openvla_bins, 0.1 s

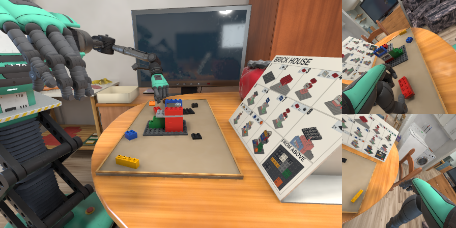R -180 -44 275, 3 94 35, 90 13 -41, 96, tips 15 -12 123, 21 106 124, 4 107 126, -13 107 122, -28 104 102. L -67 -54 828, 4 95 31, -24 -30 92, 29, tips 16 -16 107, 16 -78 107, 7 -43 74, -10 -41 65, -22 -40 58. Base. Camera 287, -3 -94 -34

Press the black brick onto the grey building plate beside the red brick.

128 128 128 128 128 128 255 128 128 128 128 128 128 128 128 128 128 128 128 128 128 128 128 128 128 128 128 128 79 128 128 128 128 128 128 128 128 128 128 128 128 128 128 128 128 128 128
